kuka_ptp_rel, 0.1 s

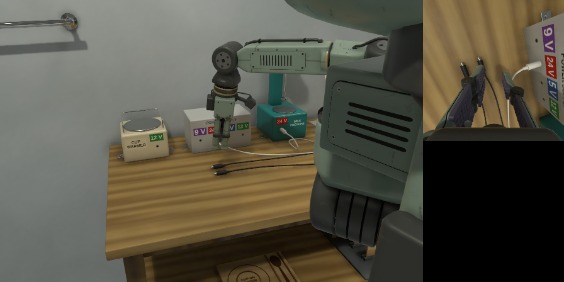R joints 67 106 -90 98 101 -79 -24, 768 -145 84, 19 1 -98, 81 -56 15, 30. Torso joints 569. Base. Camera 32 341 458, 78 -48 -39, -54 -84 -3

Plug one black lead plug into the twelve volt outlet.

PTP_REL {A1 -0.90, A2 -0.68, A3 -0.25, A4 -1.59, A5 1.25, A6 -1.68, A7 -3.79}
SET_torso({t1 1.7})
